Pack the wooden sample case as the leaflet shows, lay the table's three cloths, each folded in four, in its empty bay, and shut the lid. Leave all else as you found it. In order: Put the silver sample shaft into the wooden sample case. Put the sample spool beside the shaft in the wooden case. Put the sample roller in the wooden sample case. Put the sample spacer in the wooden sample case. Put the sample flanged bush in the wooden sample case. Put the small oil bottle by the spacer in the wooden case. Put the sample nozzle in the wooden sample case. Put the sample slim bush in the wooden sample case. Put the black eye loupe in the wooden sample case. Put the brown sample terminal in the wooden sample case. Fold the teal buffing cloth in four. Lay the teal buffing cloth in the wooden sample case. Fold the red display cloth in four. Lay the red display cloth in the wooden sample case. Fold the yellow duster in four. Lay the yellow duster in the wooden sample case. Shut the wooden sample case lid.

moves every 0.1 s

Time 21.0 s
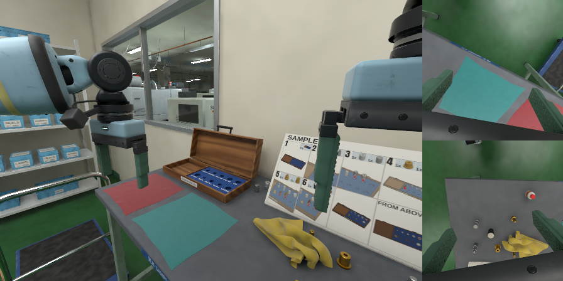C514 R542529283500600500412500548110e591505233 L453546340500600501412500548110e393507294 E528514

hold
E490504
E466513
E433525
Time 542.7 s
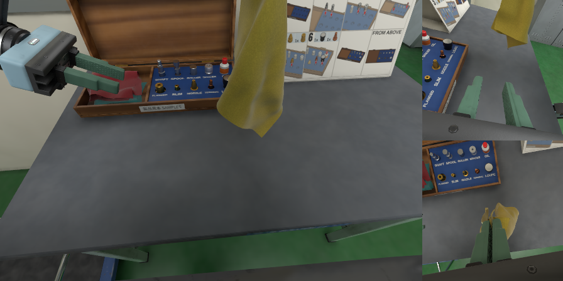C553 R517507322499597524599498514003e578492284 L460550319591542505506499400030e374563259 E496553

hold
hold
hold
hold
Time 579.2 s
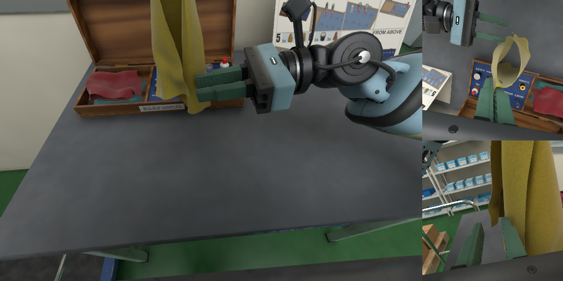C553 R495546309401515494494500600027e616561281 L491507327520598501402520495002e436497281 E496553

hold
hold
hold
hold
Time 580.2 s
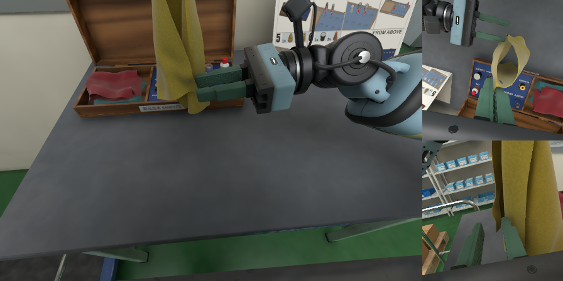C553 R495546309401515494494500600027e616561281 L491507327520598501402520495002e436497281 E496553

R496500500
R494501501
R492501501501501500500
R489501500
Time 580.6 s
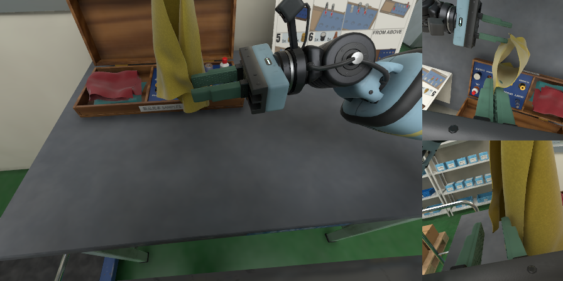C553 R493546309401515494494500600027e614561282 L491507327520598501402520495002e436497281 E496553

R487501499
R488502500
R490501500
R493501500
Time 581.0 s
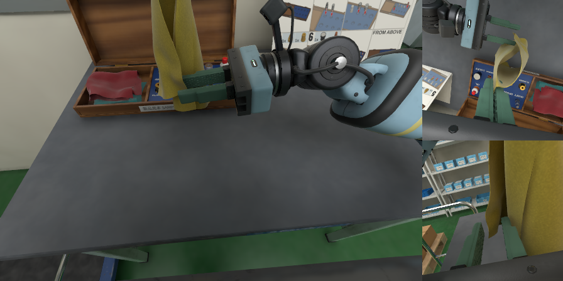C553 R488547309401515495495499600027e611561285 L491507327520598501402520495002e436497281 E496553

R495500500
hold
hold
hold
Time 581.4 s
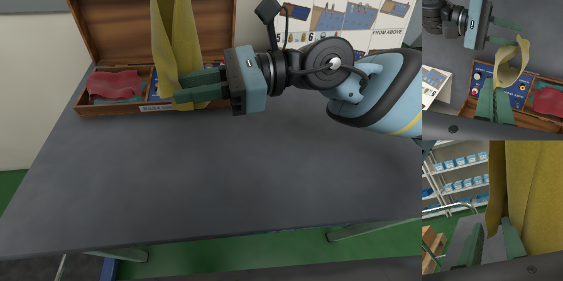C553 R487547309401515495495499600027e610561285 L491507327520598501402520495002e436497281 E496553

hold
hold
hold
hold
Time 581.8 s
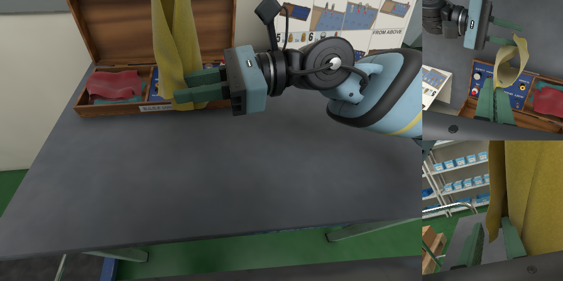C553 R487547309401515495495499600027e610561285 L491507327520598501402520495002e436497281 E496553

hold
hold
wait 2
R500500500500500500494
hold
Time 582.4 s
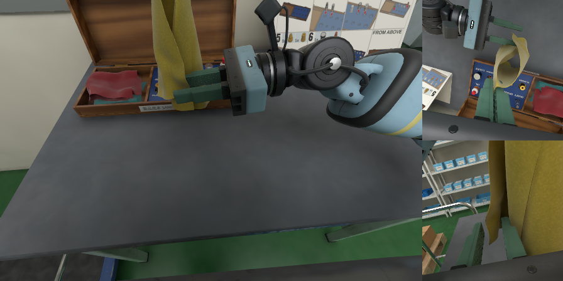C553 R487547309401515495495499600026e610561285 L491507327520598501402520495002e436497281 E496553

hold
hold
R500500501500500500495
hold
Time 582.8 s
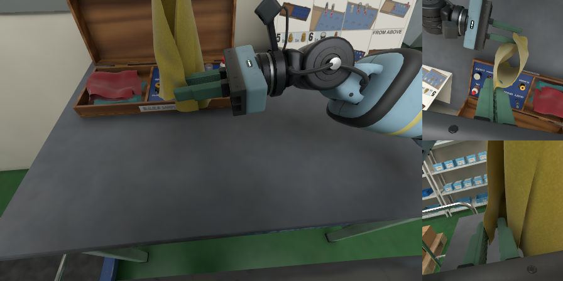C553 R487547309401515495495499600016e610561285 L491507327520598501402520495002e436497281 E496553

hold
hold
R500500500500500500495
hold
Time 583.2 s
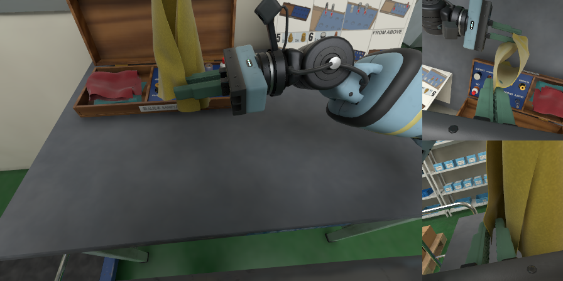C553 R487547309401515495495499600011e610561285 L491507327520598501402520495002e436497281 E496553

hold
hold
R500500500500500500497
hold
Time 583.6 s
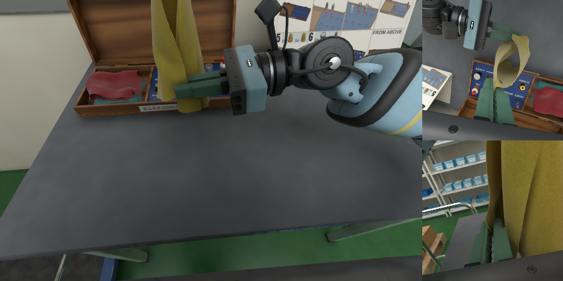C553 R487547309401515495495499600005e610561285 L491507327520598501402520495002e436497281 E496553

hold
hold
R500500501500500500495
hold
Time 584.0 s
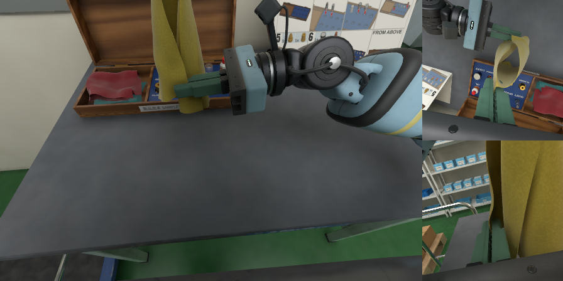C553 R487547309401515495495499600002e609561285 L491507327520598501402520495002e436497281 E496553

hold
hold
hold
hold
hold
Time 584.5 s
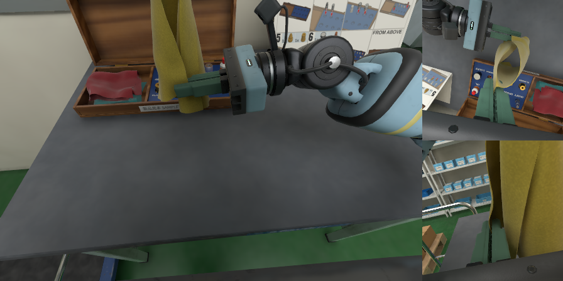C553 R487547309401515495495499600002e609561285 L491507327520598501402520495002e436497281 E496553

R501500500500500499500 L500500500500499500500
R502499500 L499500500500497500500
R503498501500500498500 L499500500500495499500
R505498501500500497500 L498500500499493499500
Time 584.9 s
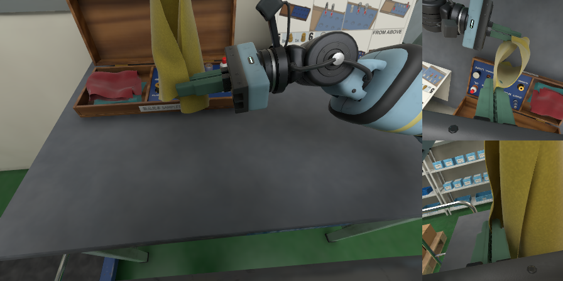C553 R488546310402518495495500600002e610560285 L490507327521598502403521489002e435497281 E496553

R506497501501500497500 L497500500499491499500
R508496501501501496500 L497500500499490499500
R509495501501501496500 L497500499499489498500
R509495501501501496500e507486498 L498501499499488498500
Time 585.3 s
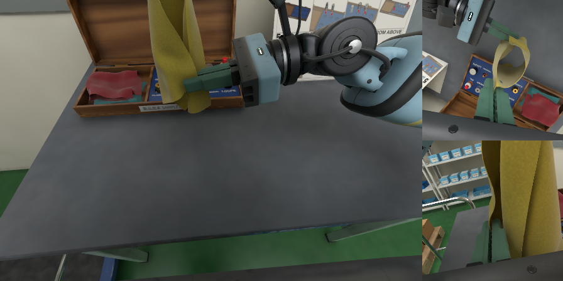C553 R491545310403523496496498600002e612556285 L489507327523597504406523474002e432498281 E496553

R508496501501500495500 L497501500499488498500
R508496502501500495500 L497500500499488499500
R509496502501501496500 L497500500499487499500e492496497
R509495501501501496500 L498500499499487498500
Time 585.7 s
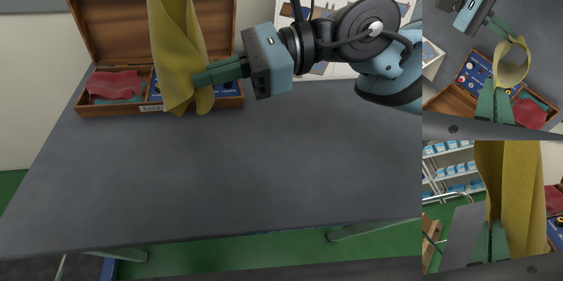C553 R495543310404529497496497600002e614551284 L488507327523597507413524456002e428497281 E496553

R509495501501500496500 L497499499499488498500
R508496502501500495500 L497500499499488498500
R509496502501501495500 L497500500499488498500
R509495502501501496500 L497501500499488499500
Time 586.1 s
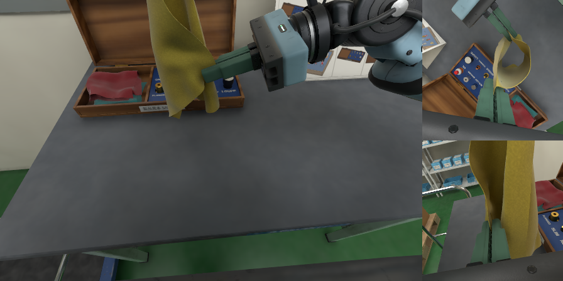C553 R499541311407536498497496600002e616547283 L487507327525596510423526441002e425497280 E496553

R510494502501500495500 L497501499499488499500
R510494504502501494500 L496502499499487498500
R511494505502501492500 L495502499499487498500
R511493505502501491500 L496503499499488499500
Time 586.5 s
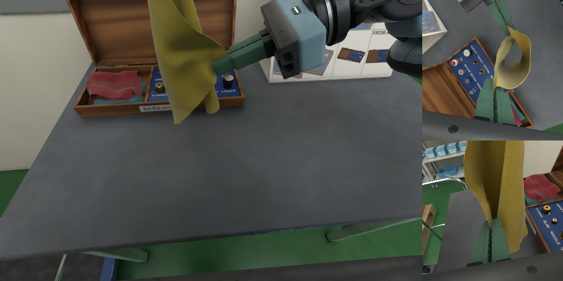C553 R503539312410544500497494600002e617542282 L485508327525596513434526429002e421497279 E496553

R512492506502501490500 L496503500499488499500
R512493507502501490500 L496503500499488498500
R512493507502501490500 L495503499499488498500
R512493507503502490500 L495504499499488498500
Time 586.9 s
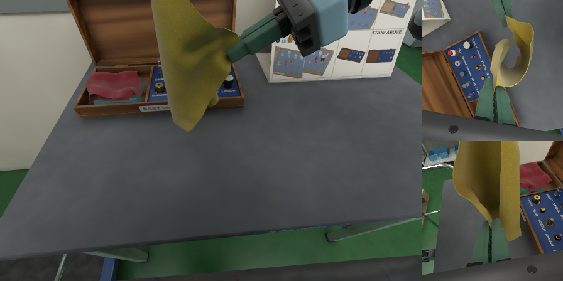C553 R509535315418558503498491600002e617536283 L483510326524596516451527417002e418498279 E496553

R513493507503502490500 L496504499499488499500
R513493507502501490500 L496503499499488499500
R512492507502501490500 L495503499499487498500
R512492506503501490500 L495504499499487498500
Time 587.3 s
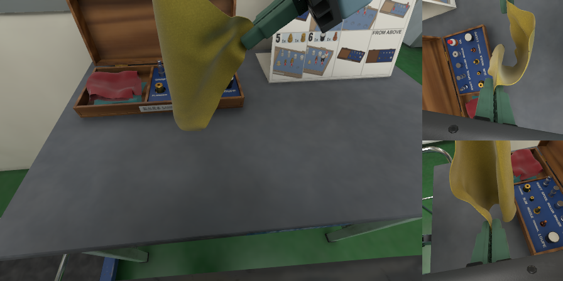C553 R514532318428569507498488599002e615529283 L481511326523595519468526409002e414498278 E496553

R512493506503502490500 L495505499499488499500
R512493507502502490500 L496505499499489499500
R511494507502501489500 L496505500499490498500
R510494507503501489500 L495506500499491499500
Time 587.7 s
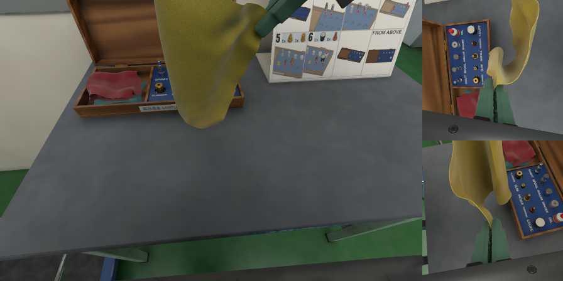C553 R519530321439579510498485599002e612523284 L479513326522595522483526405002e411498277 E496553

R510494507503502489500 L495508500499493499500e492500496
R510494506503502488500 L496508499500494499500
R510495506503502488500e490481500 L496508499500494499500
R509495506503501488500 L496509500499494499500
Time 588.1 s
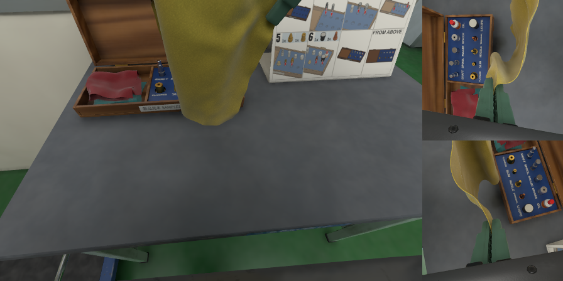C553 R523527324454587515498482598002e609516284 L477517325521595523492525404002e408498276 E496553

R509495507503501488500 L497510500499494499500
R509495507503502488500 L497509500499495500500
R509495506503502488500 L496509500500495500500
R508495505503501488500 L496508499500495499500
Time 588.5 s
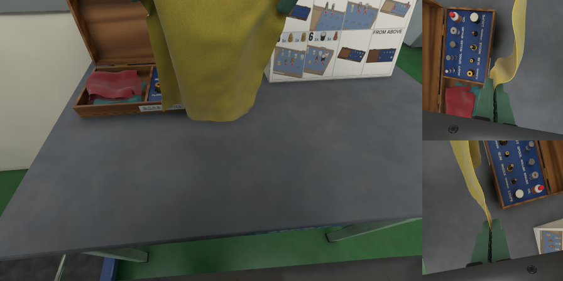C553 R527525327470593520496478598002e604510284 L476521325520595524500525403002e406500275 E496553

R507496505502501490500 L496507499500495499500
R506497504502501492500 L497506500499496499500
R505498503502501494500 L499504500499497500500
R503499502 L499503500500498500500
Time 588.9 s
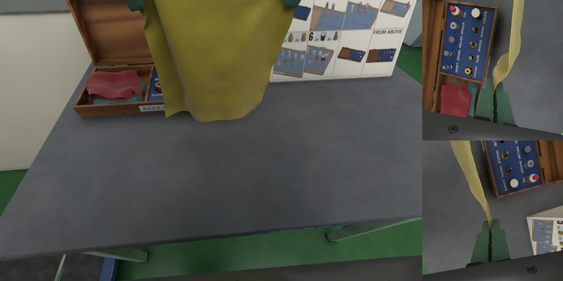C553 R530523328481596522495476597002e601506285 L475523325519595524505524403002e404501275 E496553

R501499501501500498500
hold
R499500500500500500500
hold
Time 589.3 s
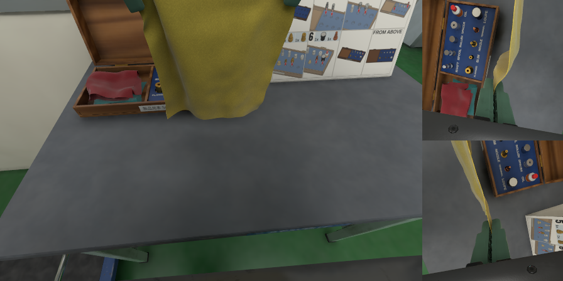C553 R530523328482596523494476597002e600506285 L475523325520595525506524403002e404501275 E496553

hold
hold
hold
hold
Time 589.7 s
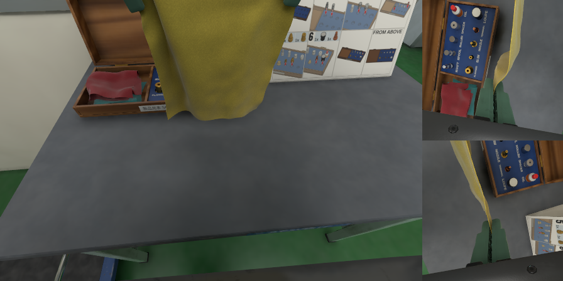C553 R530523328482596522494476597002e600506285 L475523325520595525506524403002e404501275 E496553

hold
hold
hold
hold
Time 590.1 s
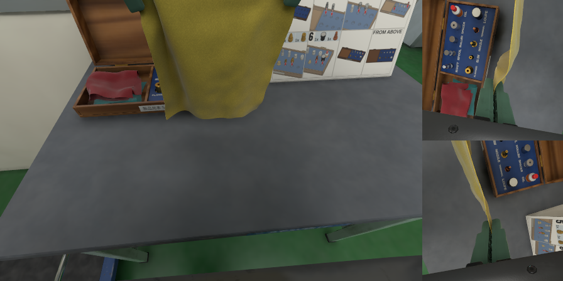C553 R530523328482596522494476597002e600506285 L475523325519595525506524403002e404501275 E496553

hold
hold
hold
hold
hold
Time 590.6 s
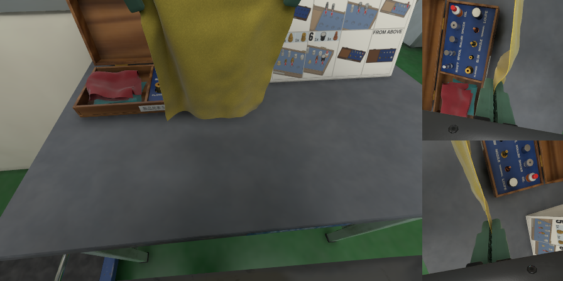C553 R530523328482596522495476597002e600506285 L475523325519595525506524403002e404501275 E496553

R500500501 L500500501 B499500500
R500500502 L500500502 B498500500
R500500503 L500500503 B497500500
R500500503 L500500503 B497500500
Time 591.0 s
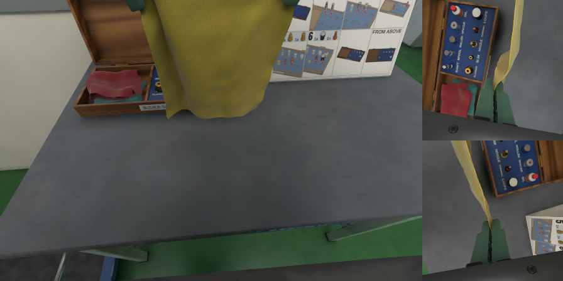C553 R530523329482596522494476597002e600506285 L475523326520595525506524403002e404501276 E496553

R500500504 L500500504 B496500500
R500500506 L500500506 B495500500
R499500506 L499500506 B493500500
R499500506 L499500507 B493500500
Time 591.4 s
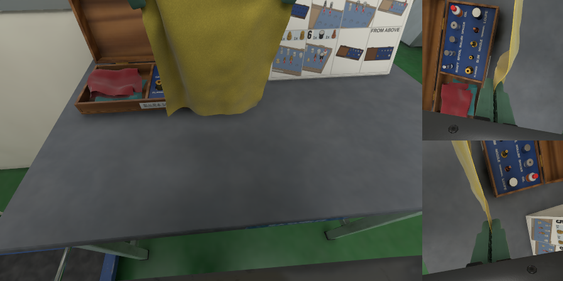C553 R530523332482596522494476597002e599506286 L474523328519595525506524403002e405502276 E496553

R499500507 L500500507 B492500500
R500500509 L500500509 B492500500
R500500510 L500501509 B491500500
R500500510 L499500509 B491500500
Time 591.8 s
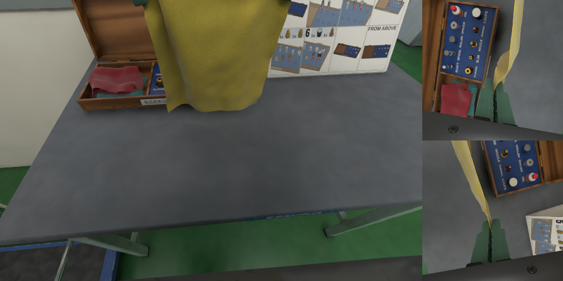C553 R529523335482596522494476597002e597506287 L474523332519595525506524403002e407502278 E496553

R499500510 L499500510 B490500500
R499500510 L499499511 B490500500
R499500510 L500500510 B489500500
R499500510 L500500510 B489500500
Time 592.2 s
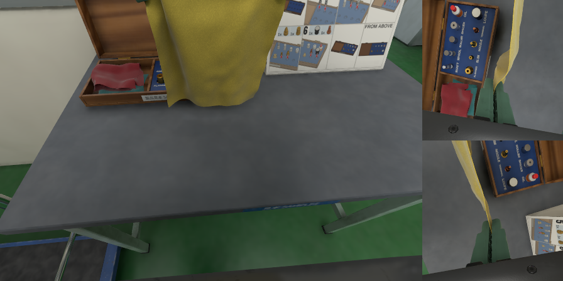C553 R529523339482596522494476597002e594507288 L474523336519595524506524403002e409503278 E496553

R499500511 L499500511 B489500500
R499500511 L499500511 B489500500
R499501511 L499500511 B489500500
R500501510 L499500511 B489500500
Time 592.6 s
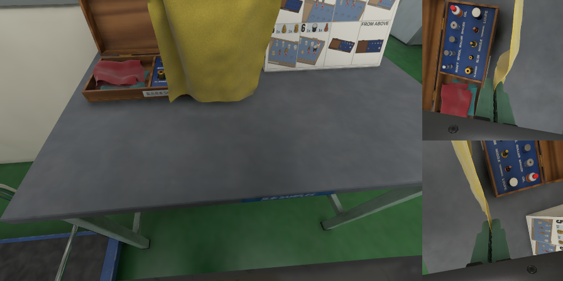C553 R529523345482596522495476597002e591507290 L474523341520595525506524403002e412503280 E496553

R500500510 L500500510 B490500500
R499500510 L500500510 B490500500
R499500510 L499500510 B490500500
R499500510 L499500510 B491500500
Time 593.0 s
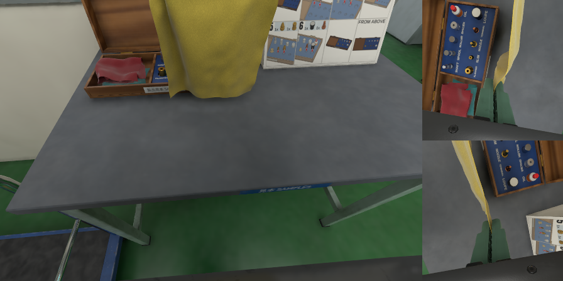C553 R529523349481596522495476597002e589507291 L474523346520595524506524403002e415503282 E496553

R499500509 L500500508 B491500500
R500501508 L500501508 B492500500
R500500507 L499500508 B493500500
R499499506 L499499507 B494500500
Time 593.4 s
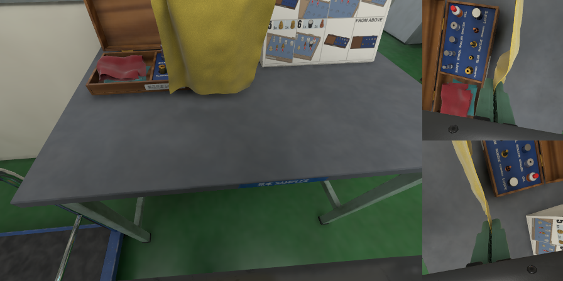C553 R528523352481596523495476597002e586507291 L473523349520595525506524403002e418504282 E496553

R499500506 L500500506 B494500500
R500500505 L500501505 B495500500
R500500504 L500500504 B496500500
R500500504 L499500503 B497500500
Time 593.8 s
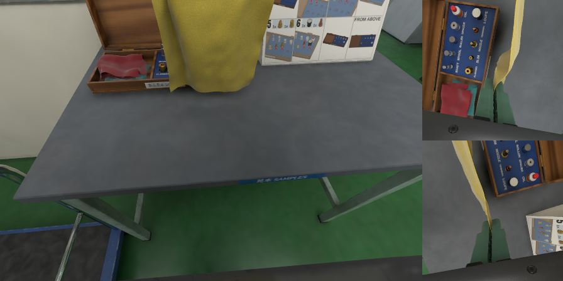C553 R528523354481596523494476597002e584507292 L473523351520595525506524403002e420504283 E496553

L500500502 B497500500
R500500501 L500500501
hold
hold
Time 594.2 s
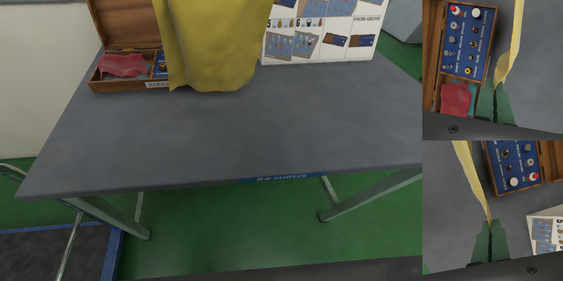C553 R528523355481596523495476597002e584507292 L473523351519595525506524403002e420504283 E496553

hold
hold
hold
hold
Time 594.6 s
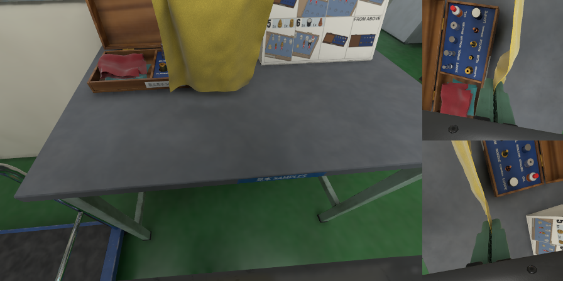C553 R528523355481596523495476597002e584507292 L473523351520595525506524403002e420504283 E496553

hold
hold
hold
hold
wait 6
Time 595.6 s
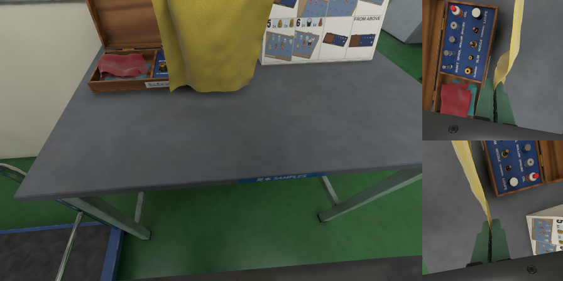C553 R528523355481596523495476597002e584507292 L473523351520595525506524403002e420504283 E496553

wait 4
L499500500
R499500501500500499500 L499500501500500501500
R498501502 L498501502
R498501502500501498500 L497501503500499502500
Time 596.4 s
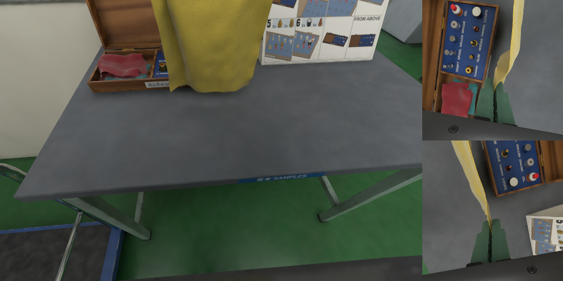C553 R528524355483596523494476597002e583506292 L473523352518595525506524403002e420504283 E496553

R498502503501501498500 L495502503500499502500
R497502504501500497500 L495502503500499503500
R497502504500500497500 L494502504500499503500
R496502504500501497500 L494502504500499503500
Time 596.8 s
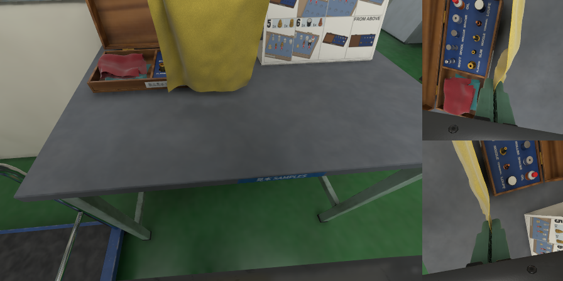C553 R527524357487596523494476597002e579506292 L470524353514596525506524403002e422504283 E496553

R497502504501501497500 L494502504500499503500
R497502504 L495502504500500503500
R498501503500501498500 L496501504500500502500
R498501503500501498500 L496501503500499502500
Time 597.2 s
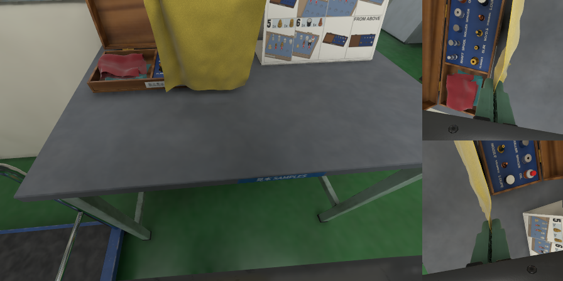C553 R525525358490597523495476597002e576506293 L468525355510596525505524403002e423504283 E496553

R498501502 L497501502
R499501501500500499500 L498500501500500501500
hold
hold
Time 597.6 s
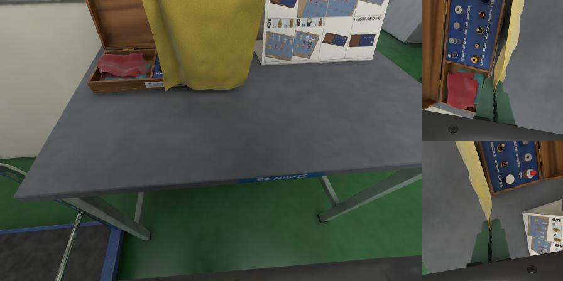C553 R525525359492597523494476597002e574505293 L468525355509597525505524403002e424503283 E496553

hold
hold
hold
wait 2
R500502500 L500502500
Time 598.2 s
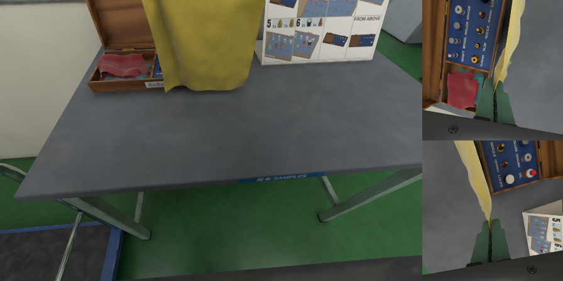C553 R525525359492597523494476597002e574505293 L468525355509596525505524403002e424503283 E496553

R500504500 L500505499
R500507499 L500508499
R500509498 L500510498
R500512497501500500500 L500512496
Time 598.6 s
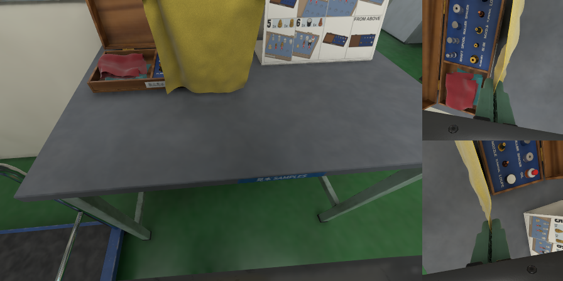C553 R525528358492597524495476597002e576507293 L468528355509596525505524403002e422505284 E496553

R500513495 L500513494
R501512492 L501512492
R501511489 L501511489500499500500
R501510487501500500500 L501511486
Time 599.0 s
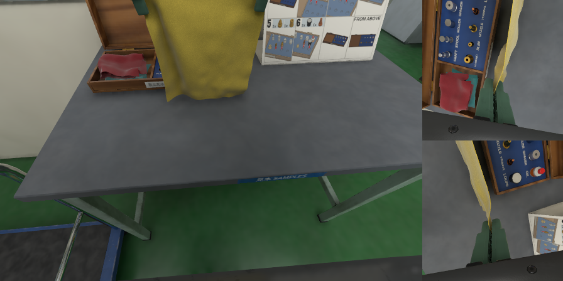C553 R525533355492597524495475597002e582509293 L468533352509596525506525403002e416507283 E496553

R500510486 L501511486501500500500
R500510486501500500500 L501510486
R501511486 L500510486
R501511487501500501500 L500511486501500500500
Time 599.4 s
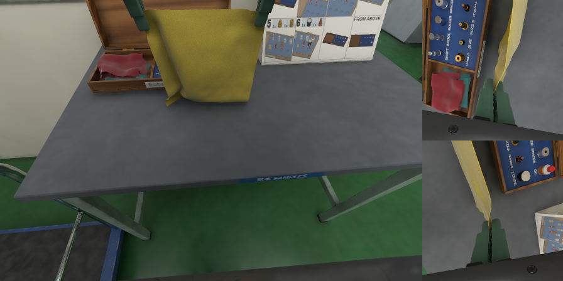C553 R525538349492596526495474596002e588512292 L468538346509596526506526404002e410509282 E496553

R501510487 L501511487
R501510487501500500500 L501511487
R501511487501500500500 L501511487501500500500
R501512488501500500500 L500511487
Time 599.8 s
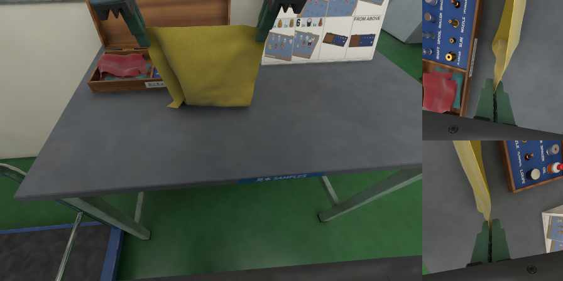C553 R526543343491596527495472596002e593514291 L468543340508596528506528404002e404510280 E496553

R501511488501500500500 L501511488
R501509490501500500500 L501509490
R500507492 L501508492501500500500
R500505494 L500506494
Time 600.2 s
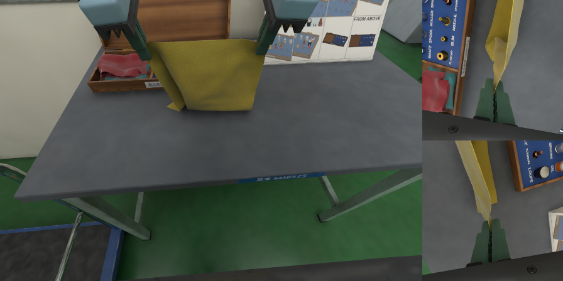C553 R526547339491595529495471596002e597516291 L469547335508595529505529404002e401512279 E496553

R500503496 L499504496
L500501498
R500501499501500500500
hold
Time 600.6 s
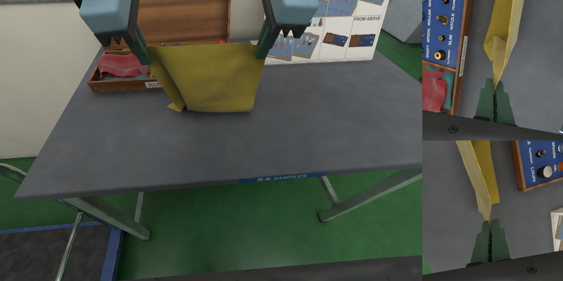C553 R526548338491595529495471596002e597516290 L469548334508595529505529404002e400512279 E496553

R500500500
hold
hold
hold
